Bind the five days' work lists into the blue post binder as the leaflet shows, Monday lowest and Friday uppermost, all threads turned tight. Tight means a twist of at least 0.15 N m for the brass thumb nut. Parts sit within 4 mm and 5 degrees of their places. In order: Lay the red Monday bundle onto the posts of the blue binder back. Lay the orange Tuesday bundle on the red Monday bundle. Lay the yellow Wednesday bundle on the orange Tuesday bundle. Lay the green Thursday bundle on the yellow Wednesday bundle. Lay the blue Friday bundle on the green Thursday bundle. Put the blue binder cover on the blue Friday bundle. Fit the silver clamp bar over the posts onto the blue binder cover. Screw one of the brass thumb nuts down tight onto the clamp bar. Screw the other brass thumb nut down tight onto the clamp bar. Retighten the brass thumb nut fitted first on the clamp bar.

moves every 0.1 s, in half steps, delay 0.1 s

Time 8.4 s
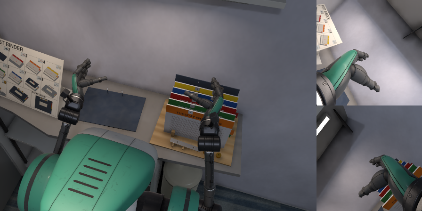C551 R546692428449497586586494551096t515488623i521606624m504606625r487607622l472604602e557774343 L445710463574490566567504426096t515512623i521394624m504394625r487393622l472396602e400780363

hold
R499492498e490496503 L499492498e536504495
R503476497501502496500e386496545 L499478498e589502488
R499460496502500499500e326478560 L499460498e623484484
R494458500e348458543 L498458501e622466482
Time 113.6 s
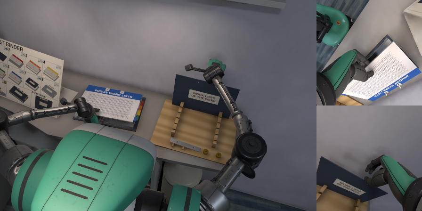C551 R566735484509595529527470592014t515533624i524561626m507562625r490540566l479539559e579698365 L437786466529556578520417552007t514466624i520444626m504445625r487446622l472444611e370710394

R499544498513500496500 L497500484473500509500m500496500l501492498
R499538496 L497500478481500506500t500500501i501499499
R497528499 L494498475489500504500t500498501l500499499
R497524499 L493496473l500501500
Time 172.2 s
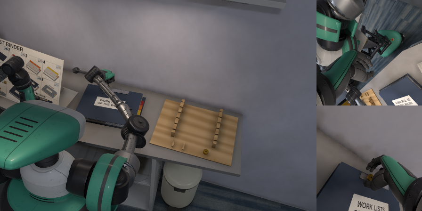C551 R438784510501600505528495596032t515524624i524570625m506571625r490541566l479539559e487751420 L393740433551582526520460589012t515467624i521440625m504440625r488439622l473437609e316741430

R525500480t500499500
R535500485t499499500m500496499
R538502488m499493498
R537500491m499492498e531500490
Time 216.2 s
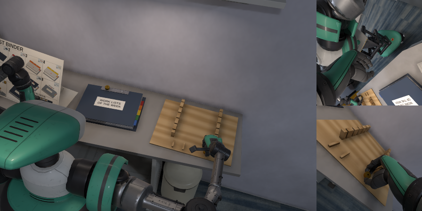C551 R566793423501600505503495600016t514529624i524561626m507561625r490540561l479540555e539720321 L393740433551582526520460589012t515467624i521440625m504440625r488439622l473437609e316742430

R497496499m499494498l500500498
R497486499t503515496r500501497l500501498
R498474501l500501498
R492452507500498500500
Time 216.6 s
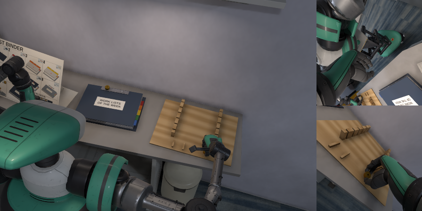C551 R566791423501600505502495600016t515529624i524561626m506560625r490541558l479541552e539720321 L393740433551582526520460589012t515467624i521440625m504440625r488439622l473437609e316742430

R480434517501494502500i498490497r499501499l500501499
R459428536501490502500t502516496
R435440554500484500500r500502499
R412462574500482500500
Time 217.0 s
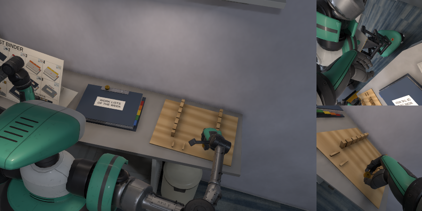C551 R560779428500600505498495600016t515529624i524561626m506560625r490541557l478542551e540720322 L393740433551582526520460589012t515467624i521440625m504440625r488439622l473437609e316742430

R401480584500484500500t502517495
R392494591498484501500
R392498591500484500500i498489496m500494497
R390500591501484502500
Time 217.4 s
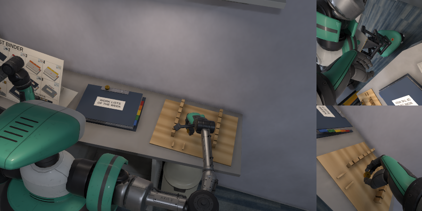C551 R543775442500600505487495599016t515529624i524561626m506560625r490543556l478542551e543725332 L393740433551582526520460589012t515467624i521440625m504440625r488439622l473437609e316742430

R390500591501484502500
R390498591500484500500e502554613
R390498591502486499500e490548616
R390498591502486499500e480542617
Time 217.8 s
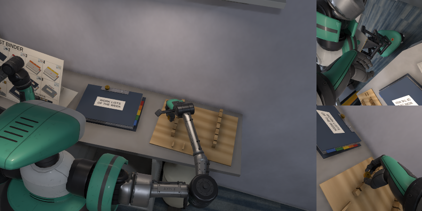C551 R521775460498600504476495597016t515529624i524561626m506560625r490543556l478542551e546737352 L393740433551582526520460589012t515467624i521440625m504440625r488439622l473437609e316742430

R390500589502484499500
R390500589502484499500t501518495
R390500589502484499500
R392500591500484500500
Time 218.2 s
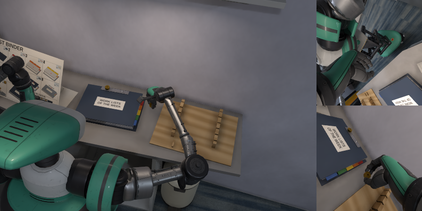C551 R497775480498600505465495594016t514529624i524561626m506560625r490543556l478542551e537746382 L393740433551582526520460589012t515467624i521440625m504440625r488439622l473437609e316741430

R394500590502484499500e431504608
R397500585502486499500
R405504578502488499500
R422508564
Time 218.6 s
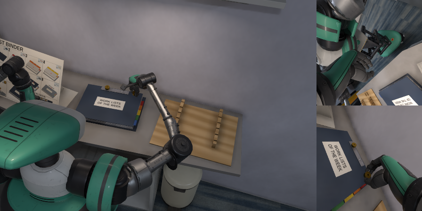C551 R475775497498600504456496589016t514529624i524561626m506560625r490543556l478542551e522746403 L393740433551582526520460589012t515467624i521440625m504440625r488439622l473437609e316741430

R438514551503496501500
R461514535
R476514522
R489510512
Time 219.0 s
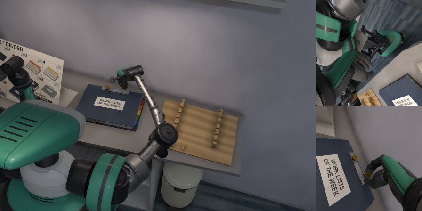C551 R464777506497600504453495588016t514529624i524561626m506560625r490543556l478542551e514746409 L393740433551582526520460589012t515467624i521440625m504440625r488439622l473437609e316741430

hold
hold
R502500499
hold
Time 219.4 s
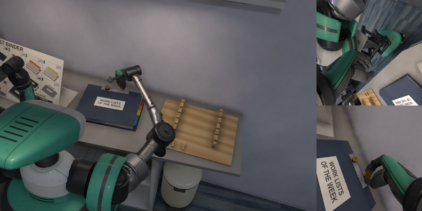C551 R463779508497600505453494588016t514529624i524561626m506560625r490543556l478542551e512747410 L393740433551582526520460589012t515467624i521440625m504440625r488439622l473437609e316742430

hold
R501500497
R501504496
R500506494
R500508492
R500508494
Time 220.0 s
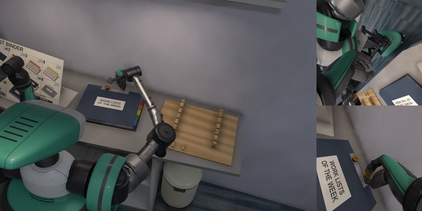C551 R463780507497600505453494588016t514529624i524561626m506560625r490543556l478542551e513748410 L393740433551582526520460589012t515467624i521440625m504440625r488439622l473437609e316742430

R501506497
R500506500t503518494m500494498
R500506500
R499506498
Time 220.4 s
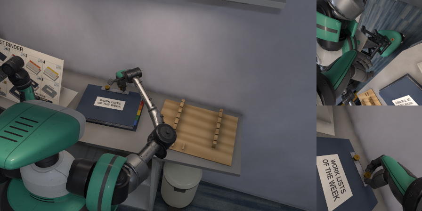C551 R463781507497600505453494588016t514529624i524561626m506560625r490543556l478542551e513748409 L393740433551582526520460589012t515467624i521440625m504440625r488439622l473437609e316742430

R499504498
R499504498
R500506500
R500506500
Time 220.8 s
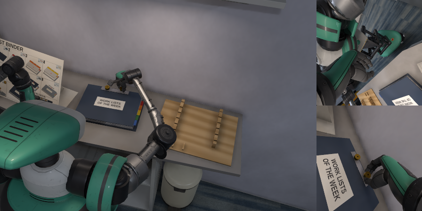C551 R463782507497600505453494588016t514530624i524561626m506561625r490543556l478542551e514749409 L393740433551582526520460589012t515467624i521440625m504440625r488439622l473437609e316742430

R500506500
R500506500
R500508500
R500508500
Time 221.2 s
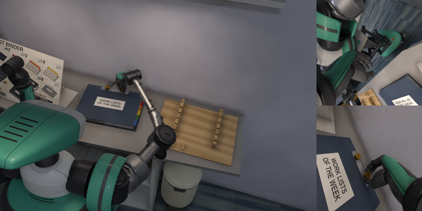C551 R463784507497600505453494588016t514530624i524561626m506560625r490543556l478542551e513750409 L393740433551582526520460589012t515467624i521440625m504440625r488439622l473437609e316742430

R502506499
R500498500
R500498500
hold
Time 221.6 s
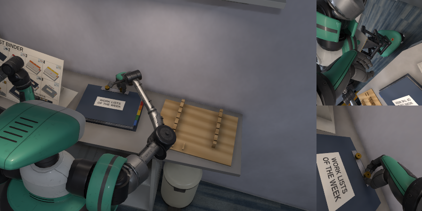C551 R463784507497600505453494588016t514530624i524561626m506560625r490543556l478542551e513750409 L393740433551582526520460589012t515467624i521440625m504440625r488439622l473437609e316742430

hold
hold
hold
R499500498499528498500
R497500499499558498500
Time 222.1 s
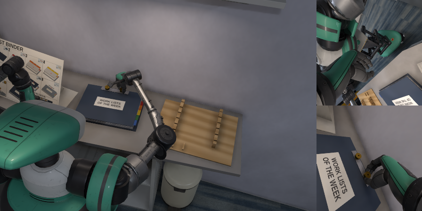C551 R463784507497600505454494589016t514530624i524561626m506560625r490543556l478542551e513750409 L393740433551582526520460589012t515467624i521440625m504440625r488439622l473437609e316742430

R497500499499576498500
R497500499500576500500
R497500499502576499500
R497500499502572499500
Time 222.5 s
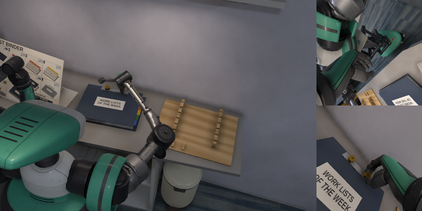C551 R463784507500600505495495600016t513530624i524561626m506561625r490543556l478542551e512750410 L393740433551582526520460589012t515467624i521440625m504440625r488439622l473437609e316742430

R497500499499548498500t505517495m500493497
hold
R499500498499504498500
hold
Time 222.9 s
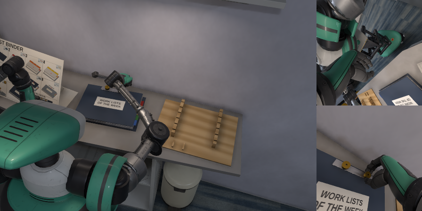C551 R463784507502600505529495596016t513530624i524561626m506561625r490543556l478542551e507750413 L393740433551582526520460589012t515467624i521440625m504440625r488439622l473437609e316742430

Rt504512497i499491498m500495498
R496500499t502506499i500496499m500498499
R489500497t499500500i499500500m500499500
R475500495t500499500i499501500m500501500
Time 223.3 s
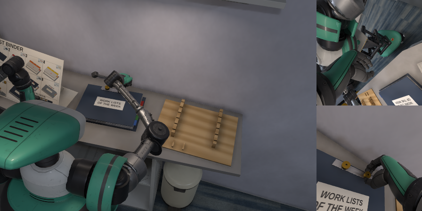C551 R463784507502600505529494595018t513529624i524562626m507562626r490543556l478542551e507750413 L393740433551582526520460589012t515467624i521440625m504440625r488439622l473437609e316742430

R462500491t501499500i499501500m500501500
R467500487t501498500i500502500m500500499
R492500482t500497500i500503500m500497498e511498494
R521500481t500494500i500508499m499502498r500500503l501498502
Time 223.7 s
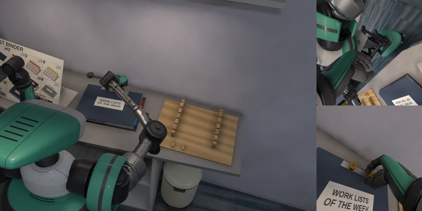C551 R457784505502600505529494596025t514527624i523564626m507570627r490543556l478542551e505750414 L393740434551582526520460589012t515467624i521440625m504440625r488439622l473437609e316742430

R536500482t501496500r500499504l501497503
R542504487m498497497r500498507l500498505
R539502490m499492497
R532500507i499495500m499492497r499501503
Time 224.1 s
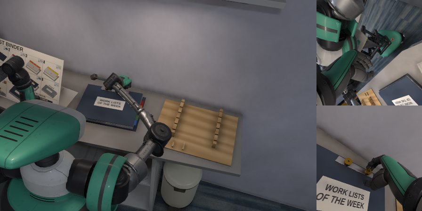C551 R464785503502600505529494596035t514523624i524576626m506572625r490541563l478539556e510750411 L393740434551582526520460589012t515467624i521440625m504440625r488439622l473437609e316742430

R517498534i499493499m500497499r500500502l500500502
R492498549i500494499m500500501r500500502
R468498539i500499500m501502502l501500502
R455500510500500500500t501501500i500501500r500499501l501500502
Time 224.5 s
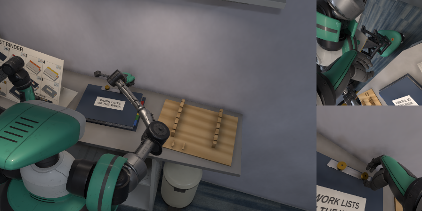C551 R464784509502600504529495596036t510518624i524569625m506570625r490541565l478539558e505749414 L393740433551582526520460589012t515467624i521440625m504440625r488439622l473437609e316741430

R451500478t506506500r500499501
R472500463t504506500i500501500e514504491
R500500466t501502500
R524498478t499500500
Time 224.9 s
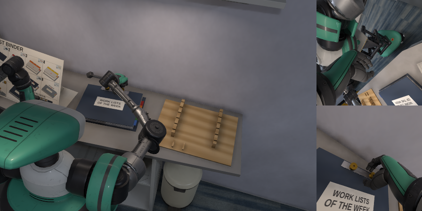C551 R457784505502600505529494596032t516524624i524570625m507573626r490540566l479539559e505750414 L393740433551582526520460589012t515467624i521440625m504440625r488439622l473437609e316742430

R534500483t499499500
R540502487m498493498
R539502490m498491498
R532500507i499496500m499491498
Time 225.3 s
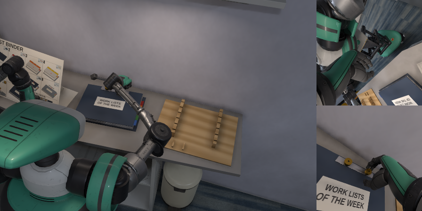C551 R464784503502600505529495596035t515523624i525576626m506571625r490540566l479539559e510750411 L393740434551582526520460589012t515467624i521440625m504440625r488439622l473437609e316742430

R517498534i499493499m500497499
R492498549i499494499m500501500
R468500539i500499500
R454500508m500502501
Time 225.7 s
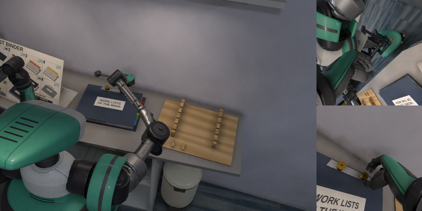C551 R465784509502600504529495596034t512520625i524569625m506569625r490540566l479539559e507749413 L393740433551582526520460589012t515467624i521440625m504440625r488439622l473437609e316741430

R451500478t506506499e493500504
R470500463t505506499i500501500
R500500466t501502500
R524500478t500500501
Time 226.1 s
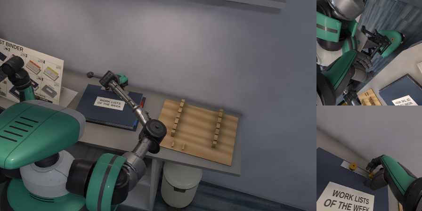C551 R457784505502600505529494596033t516524624i524570625m507573626r490540566l479539559e506750414 L393740434551582526520460589012t515467624i521440625m504440625r488439622l473437609e316742430

R535500485m500497499
R538502486t499499500m499493498
R536502489m499491498
R530500507m499492498
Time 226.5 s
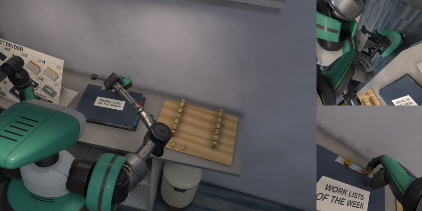C551 R464784503502600505529494596035t515523624i525576626m506571625r490540566l479539559e511750411 L393740434551582526520460589012t515467624i521440625m504440625r488439622l473437609e316742431

R515500535i498493499m500497499
R492498549i499494499m500501500
R468500539i500499500m500503501
R455498510t501501500
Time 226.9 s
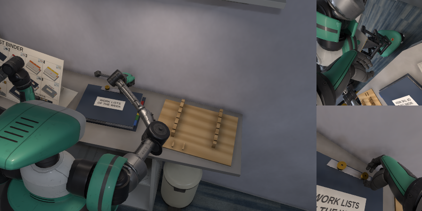C551 R465785509502600504529495596034t512520625i523569625m506569625r490540566l479539559e507749413 L393740433551582526520460589012t515467624i521440625m504440625r488439622l473437609e316742430

R451500478t505506500
R472500463t504506500e514504491
R500500466t501502500
R524498478
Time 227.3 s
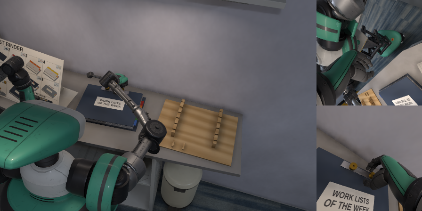C551 R458784505502600505529494596033t516524625i524570625m506573626r490540566l479539559e506750414 L393740433551582526520460589012t515467624i521440625m504440625r488439622l473437609e316742430

R534502483t499499500m500497499
R538502486m499493498
R537502491m499491498
R530500507m500492498
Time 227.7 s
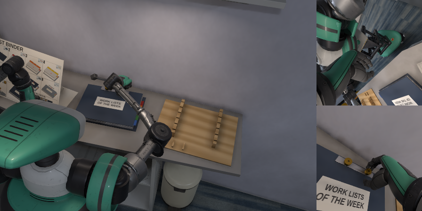C551 R464785503502600505529494596035t515523625i525576626m506571625r490540566l479539559e510750411 L393740434551582526520460589012t515467624i521440625m504440625r488439622l473437609e316742431

R517500534i498493499m500497499
R492498549i499494499m500501500
R468500539i500499500m500502501
R452498509t501501500i500501500m500502501
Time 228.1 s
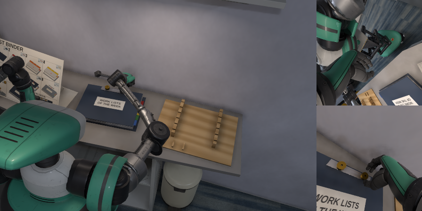C551 R464785509502600504529496596036t510518625i523569625m506569625r490540566l479539559e505749414 L393740433551582526520460589012t515467624i521440625m504440625r488439622l473437609e316742431

R451498478e492500502
R472500463t504506499i500501500
R500500466t501502500
R523502478
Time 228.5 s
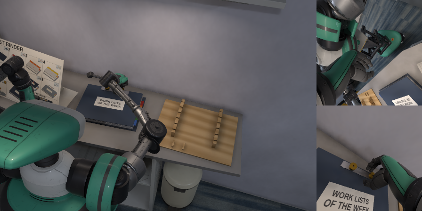C551 R457784505502600505529494596032t515524624i523570625m506571626r490540566l479539559e504749414 L393740434551582526520460589012t515467624i521440625m504440625r488439622l473437609e316741430

R535502485t500499500
R538502486m499493498
R536500489m499491498
R529500506m499492498
